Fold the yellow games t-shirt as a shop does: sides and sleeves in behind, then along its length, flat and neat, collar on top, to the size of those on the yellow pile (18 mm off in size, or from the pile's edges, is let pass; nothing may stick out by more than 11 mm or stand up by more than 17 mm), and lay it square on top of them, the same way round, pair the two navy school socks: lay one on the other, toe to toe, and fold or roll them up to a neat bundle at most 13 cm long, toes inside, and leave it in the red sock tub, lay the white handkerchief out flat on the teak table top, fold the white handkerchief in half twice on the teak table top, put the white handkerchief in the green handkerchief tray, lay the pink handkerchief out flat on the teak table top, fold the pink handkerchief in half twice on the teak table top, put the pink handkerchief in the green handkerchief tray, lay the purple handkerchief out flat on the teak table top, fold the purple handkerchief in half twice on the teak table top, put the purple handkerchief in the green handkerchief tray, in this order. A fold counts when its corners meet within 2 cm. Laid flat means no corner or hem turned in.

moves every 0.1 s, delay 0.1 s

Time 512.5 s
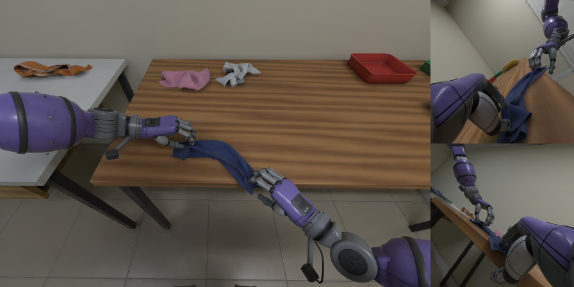C552 R529611297453566558458425552046t515516624i521577625m504577625r487578622e619559228 L476603330552585510417553484022t515472624i521435625m504434625r487434622e394532277 E500552

R499502500504500504500
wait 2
Lt501505500
hold
R500501501i501499499
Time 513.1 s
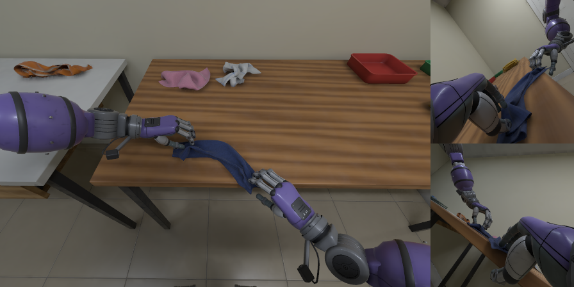C552 R528612297450561562462421548046t515516624i521578626m504577625r487578622e618562228 L476603330552585510417553484022t515472624i521435625m504434625r487434622e394532277 E500552

hold
Lt501504501
Ri500498500
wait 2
R500499500t500501500i499500500r500496500
R499498500499500499500t501510499i499495500m500497500r500494500 Lt501504502
R499497500t500502500i500498500m500498500r500498500
R499497500t500504500i500495500m500495500r500495500
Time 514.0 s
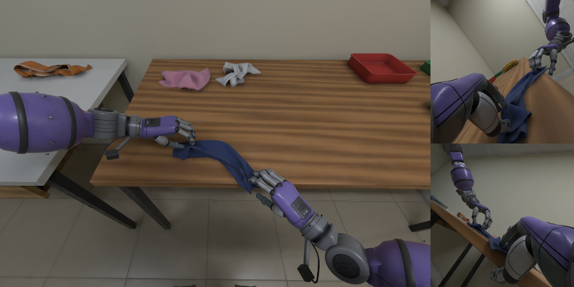C552 R528611297451562561461421548043t515519624i521577625m504577625r487575622e618561228 L476603330552585510417553484022t515472624i521435625m504434625r487434622e394532277 E500552

R498497500t499503500i500495500m500495500r500495500
R498497500m500495500
R499497500t500504500i500495500m500495500r500495500
R499498500t500503500i500495500m500495500r500495500
